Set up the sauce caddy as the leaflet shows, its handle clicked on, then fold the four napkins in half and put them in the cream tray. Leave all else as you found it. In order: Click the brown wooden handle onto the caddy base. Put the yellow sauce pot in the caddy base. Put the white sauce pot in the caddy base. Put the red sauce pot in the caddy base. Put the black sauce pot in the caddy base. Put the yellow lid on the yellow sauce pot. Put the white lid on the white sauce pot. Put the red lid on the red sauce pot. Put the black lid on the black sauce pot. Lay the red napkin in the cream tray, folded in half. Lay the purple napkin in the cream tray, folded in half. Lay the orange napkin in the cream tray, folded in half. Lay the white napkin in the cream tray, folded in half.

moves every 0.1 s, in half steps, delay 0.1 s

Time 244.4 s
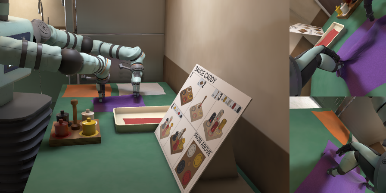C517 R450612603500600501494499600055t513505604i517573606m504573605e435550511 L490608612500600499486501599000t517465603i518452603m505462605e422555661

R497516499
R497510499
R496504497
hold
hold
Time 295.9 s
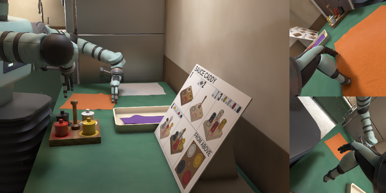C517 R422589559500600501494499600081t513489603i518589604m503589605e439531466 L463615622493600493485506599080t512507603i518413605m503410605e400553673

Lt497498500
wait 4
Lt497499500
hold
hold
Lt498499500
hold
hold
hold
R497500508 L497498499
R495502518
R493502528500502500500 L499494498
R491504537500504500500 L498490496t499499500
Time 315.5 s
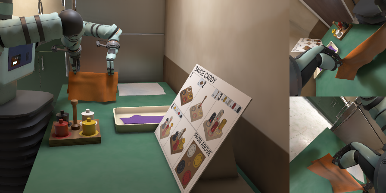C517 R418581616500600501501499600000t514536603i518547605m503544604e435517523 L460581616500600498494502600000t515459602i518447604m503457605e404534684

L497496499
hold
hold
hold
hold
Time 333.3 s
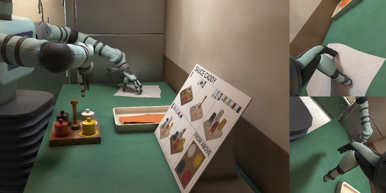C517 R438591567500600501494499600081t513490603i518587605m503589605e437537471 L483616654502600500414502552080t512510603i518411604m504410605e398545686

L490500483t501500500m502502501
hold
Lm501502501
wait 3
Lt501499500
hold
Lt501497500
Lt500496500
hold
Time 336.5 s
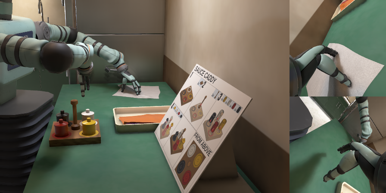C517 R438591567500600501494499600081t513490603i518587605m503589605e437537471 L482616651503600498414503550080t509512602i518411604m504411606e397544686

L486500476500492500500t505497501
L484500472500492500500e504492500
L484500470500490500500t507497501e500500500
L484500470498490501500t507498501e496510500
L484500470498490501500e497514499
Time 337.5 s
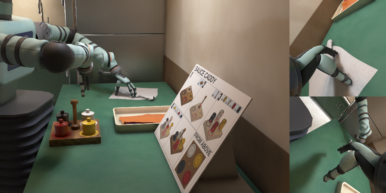C517 R438590567500600501493499600081t513490603i518587605m503589605e437537471 L474616637503600499406503534080t513510603i518411604m503410605e395547686

L485500474500492500500
L488500479500494500500
L490500483499494498500
L492500488
L494500492
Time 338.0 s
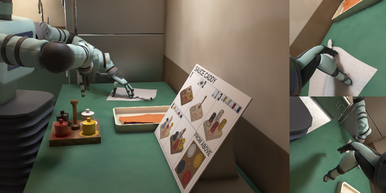C517 R438591567500600501494499600081t513490603i518587605m503589605e437537471 L472616633503600500404503529080t513510603i518411604m504411605e394551686

hold
Lt505500501
hold
Lm500500499
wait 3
Lm500500501
Lt505500500
hold
hold
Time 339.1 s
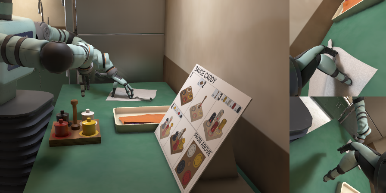C517 R438590567500600501494499600081t513490603i518587605m503589605e437537471 L472616632503600499404503529080t514511603i518411604m504411605e394551686

Lm499500500
L499500498500498500500
hold
Lm500499500
Lt503499500
hold
Lt503498501
L496500497t502498501
Lt502497501
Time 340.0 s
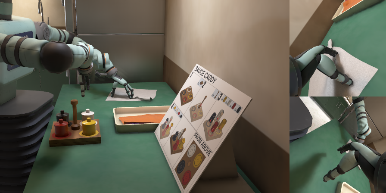C517 R438590567500600501494499600081t513490603i518587605m503589605e437537471 L472616632503600500404503528080t514511603i518411604m504411605e394551686

hold
Lt502497500
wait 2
L499500498t502496501
hold
Lt501496501
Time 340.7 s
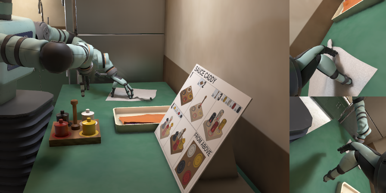C517 R437590567500600501494499600081t513490603i518587605m503589605e437537471 L472616632503600500404503528080t514509603i518411604m503410605e394551685

Lt501495501
Lt501496500m500500499
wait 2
R498494492 L499496498t500497501
R499490483 L499490498t500497501m500500501
R501486473 L501484497499498498500
R500482467 L502480495t499501501
R500480462 L506478488500496500500t499504500
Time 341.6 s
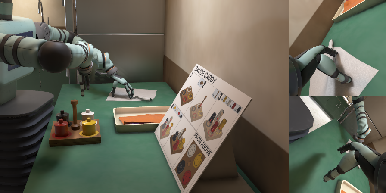C517 R438589563500600501494499600081t513490603i518587605m503589605e435535466 L472614632503600499404503527080t514506604i518411604m503410605e395550686

R502482457 L511478486500492500500
R503484459 L516482483500490500500t499503499
R501486464 L516488483500490500500
R500490471 L513492485502492499500
R499492480 L510492489502494499500
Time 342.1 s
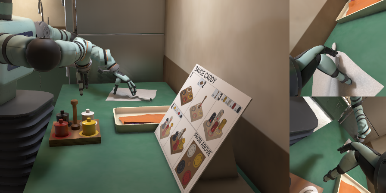C517 R439585552500600501494499600081t513490603i518587605m503589605e431533457 L476610628503600499402503520080t513511603i518411604m503410605e399554683

R498494490 L505494493500496500500
hold
L497496499
hold
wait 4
L496504497
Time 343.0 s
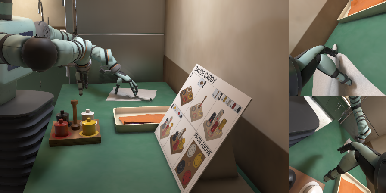C517 R439584551500600501494499600081t513490603i518587605m503589605e430532456 L477610627503600500402503517080t513511603i518411604m503410605e401555683

L495514498
L494518496
L494518496
L495514498
L496508497
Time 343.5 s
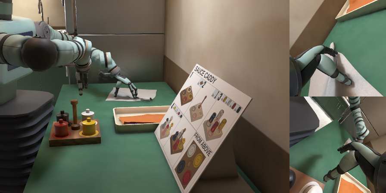C517 R439584551500600501494499600081t513490603i518587605m503589605e430532456 L477615627502600500402502517080t513511603i518411604m503410605e400558682

L496504497
L496502497
hold
R499498498 L497500499t501500500
hold
Lm501501500
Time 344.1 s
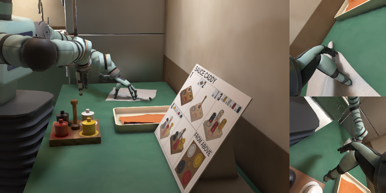C517 R439584551500600501494499600081t513490603i518587605m503589605e430532456 L476616627502600500402502517080t512511603i518411604m503410605e399559682

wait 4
Lt501499500m500502500
hold
L496500497
L495500494t502499500
L495500489t502498500
L493500486t503498500m501502501
L491500482t503497501
L491500477t504497501
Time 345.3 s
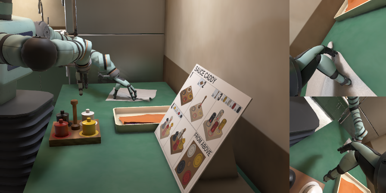C517 R439584551500600501493499600081t513490603i518587605m503589605e430532456 L475616625503600500402503517080t511509602i518411604m502410605e400560681

L490500474t505496501
L488500475m502502501
L488500475t506498501
L490500474t506499500
L491502476
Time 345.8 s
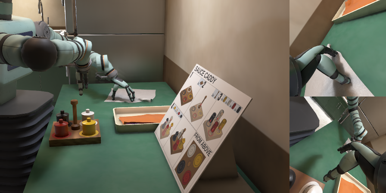C517 R439584551500600501494499600081t513490603i518587605m503589605e430532456 L473616618503600500402503517080t512507603i518411604m503410606e401564679

L489502477
L489502477t505500500m502502500
L491502480
L492502484
L494502487t506500500m501502500
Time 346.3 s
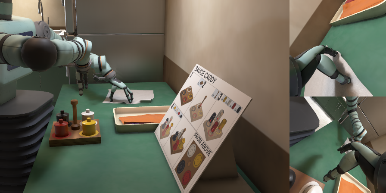C517 R439584551500600501494499600081t513490603i518587605m503589605e430532456 L472616614503600500402503517080t512507603i518411604m504411605e402567677

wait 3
Lt507500501
hold
Lm500501501
Lt507500500
hold
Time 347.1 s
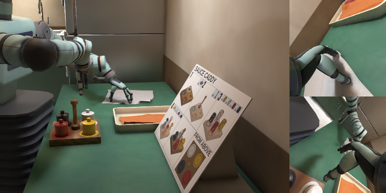C517 R439584551500600501494499600081t513490603i518587605m503589605e430532456 L472616613502600500402502518080t513507603i518411604m504411605e403567677

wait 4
Lt504499500m500501500
Lm500500499
hold
hold
Lt503499501
Lm500500501
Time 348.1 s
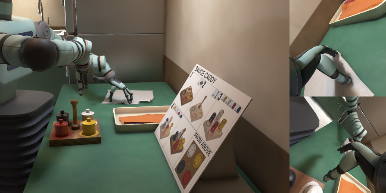C517 R439584551500600501494499600081t513490603i518587605m503589605e430532456 L471616613502600500402502518080t514507604i518411604m503410605e403567677

L496500497
Lt503499500
hold
Lt503500499
hold
Lt503499500
Lt502499501
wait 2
Lt502499500
hold
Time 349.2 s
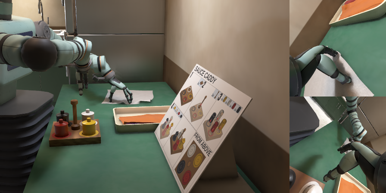C517 R439584551500600501494499600081t513490603i518587605m503589605e430532456 L471616613502600500402502517080t514507603i518411604m503410605e403567677

hold
hold
Lm501501500
hold
hold
Lt501499500
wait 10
Lt501499500
hold
hold
hold
L496500495t500499501
L494500492
L492500488
L491502486
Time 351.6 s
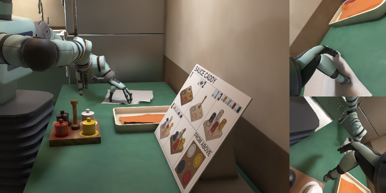C517 R439584551500600501494499600081t513490603i518587605m503589605e430532456 L471616612502600500402502517080t510505603i518411604m504410605e403568677

L489502481t505500500
L484502476t507501500
L483502475t509501500
L485500474t509501500
L485500474t510501501
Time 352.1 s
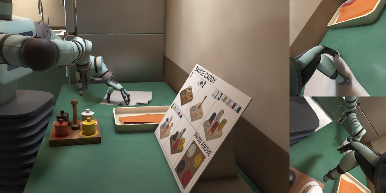C517 R439584551500600501494499600081t513490603i518587605m503589605e430532456 L468616606502600500402502518080t512506603i518411604m504410605e404571674

L485500474t508500500
L483502475t507500500
L483502475
L484502472
L484500472
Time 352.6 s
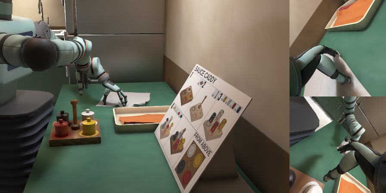C517 R439584551500600501494499600081t513490603i518587605m503589605e430532456 L465616601502600500402502518080t513506603i518411604m503410605e405576671

L484500472
L485502474
L484502476t504500500
L483502475
L483502475
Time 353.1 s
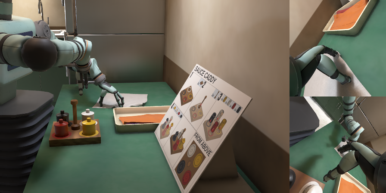C517 R439584551500600501494499600081t513490603i518587605m503589605e430532456 L461616595502600500402502518080t513506603i518411604m504410605e406581666

L485502474
L487502477m500502501
L489502481
L491502486
L493502490t505500500
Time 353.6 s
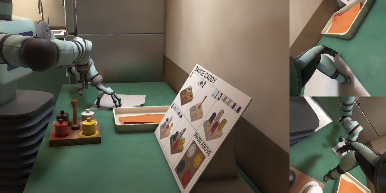C517 R439584551500600501494499600081t513490603i518587605m503589605e430532456 L459616590502600500402502517080t513506603i518411604m502410605e407584663

L494502492
Lm502502500
Lm502503500
L496502497
hold
hold
hold
hold
Lt504500500
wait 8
Lm500502501
hold
hold
hold
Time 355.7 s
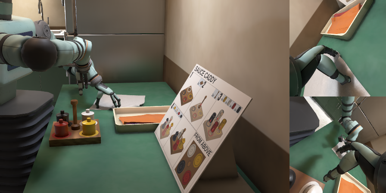C517 R439584551500600501494499600081t513490603i518587605m503589605e430532456 L458616590503600500402503518080t513505603i518411604m503410605e407585662

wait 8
L500494500500502500500
L504484503500506500500
R498498501 L508472507499512498500t499502501m501500500
R497498504 L511466510500516500500t497504501m500499499
R497498508 L516468515500520500500m500498499
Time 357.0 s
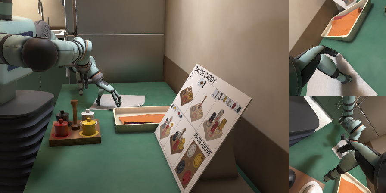C517 R439584551500600501494499600081t513490603i518587605m503589605e430532456 L461610591503600500404503528080t514509604i518411604m504411605e409580666

R498500514 L520472519500524500500t498503500
R499502521500502500500 L521480521500528500500
R500504524500504500500 L524488522500530500500
R501504526 L525492524500530500500
R499502527500502500500 L524494522500530500500
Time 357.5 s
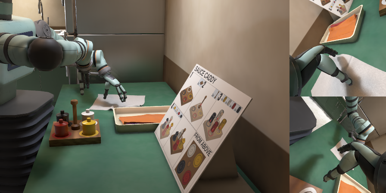C517 R440586558500600501495499600081t513490603i518587605m503589605e433533462 L468607598502600499415502553080t513511603i518411604m504410605e410567674

R499502525500504500500 L524494522500530500500
R499504525 L525494524500530500500
R499504527502502499500 L524494522500530500500
R499502527501502497500 L524494522500530500500
R499502525499504498500 L524494522500528500500
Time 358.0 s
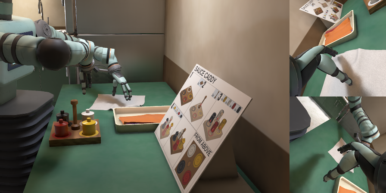C517 R440587565500600500498500600081t513490603i518587605m503589605e436534469 L475606603501600499432502574080t513511603i518411604m504410605e411559677

R499502525500504500500 L524494522502528499500
R499502525 L524494522502530499500
R501504526502502499500 L524494522500530500500
R501506530502504499500 L523494520500530500500
R501508535 L519496517502528499500
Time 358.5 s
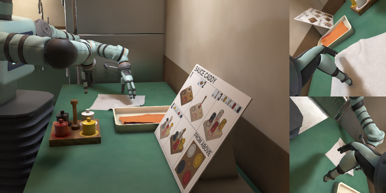C517 R441589573500600501501499600081t513490603i518587605m503589605e439535477 L482605610501600498456502590080t513511603i518411604m504410605e415557676

R503512543500502500500 L518498514502526499500
R505514553500504500500 L514500511500524500500
R508518563501506497500 L511504510500522500500
R509522569501504497500 L510504506502522499500
R509524571502504499500 L507504505502522499500
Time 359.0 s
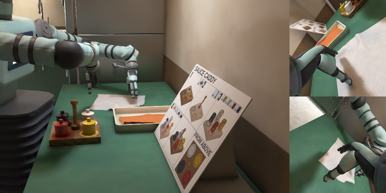C517 R443594589500600500504500600081t513490603i518587605m503589605e441539493 L486607613501600499478502598080t513511603i518411604m504410605e420559672

R509524571502506499500 L507504505503520501500
R509522569 L510504506503520501500
R510522568501504497500 L509504505500520500500
R510528564501504497500 L507506505500518500500
R507532556501504497500e480512565 L504510505500514500500
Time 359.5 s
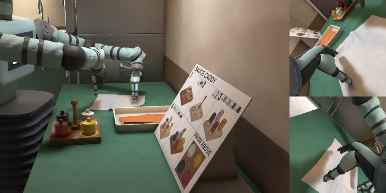C517 R447602608499600500508501600081t513490603i518587605m503589605e438546514 L489609615500600499497501600080t513511603i518411604m504410605e424561667

R505534542e482504555 L503510501502510499500
R503534530e483514539 L500512500502506499500
R504528518e484522527 L500510500
R502522510502502499500 L499508498
R498516505 L499504498
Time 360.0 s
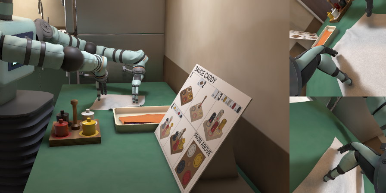C517 R448612617500600500510500600081t513490603i518587605m503589605e434549524 L490613616500600499503501600080t513511603i518411604m504410605e426563665

R497512504 L497504499
R498506501
hold
hold
hold
hold
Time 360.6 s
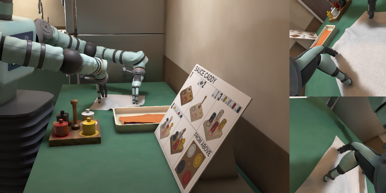C517 R449614617500600500510500600081t513490603i518587605m503589605e433551525 L490614616500600499502501600080t513511603i518411604m504410605e426563665

hold
hold
hold
hold
hold
L497496499500502500500
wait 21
R497500499 L496500497
R497504499 L496504497
R499506498 L497506499
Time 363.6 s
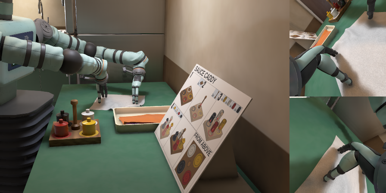C517 R449615618500600500510500600081t513490603i518587605m503589605e432551525 L490615616500600499503501600080t513511603i518411604m504410605e426564664

R498506496 L497506499
R496502497
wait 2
Rm501500500
Rt500509501i500495500m501495500 Lt499494501i500505501m500506500
hold
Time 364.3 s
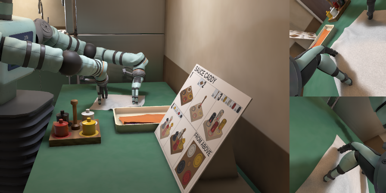C517 R449616618500600501510499600081t513490603i518587605m503590605e432552525 L490616616500600499503501600080t513511603i518411604m504410605e426564664

Rt500508501i500496500m500494500 Li500505500
Rt500507500i500499499m500494500 Lt500496501i500505500m500507501
Rt500506500i500500499m500494500 Li500505500m500507501
Rt500506500i500501499m500494500 Li500506501
Rt500507500i500505498m500494500 Lt500498500i500506500
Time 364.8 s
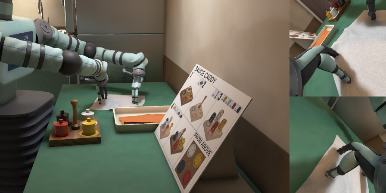C517 R449616618500600501510499600067t513502604i517582606m503581605e432552525 L490615616500600499503501600074t513505604i518421605m504416605e426564664

Rt500507500m500494500 Lt500497500m500506500
Rt500507500m500494500 Li500503500
Rm500495500 Lt500496500i500505500m500505500
Rt500506500m500495500 Lt500495500m500506500
Rm500495500 Lt500494500
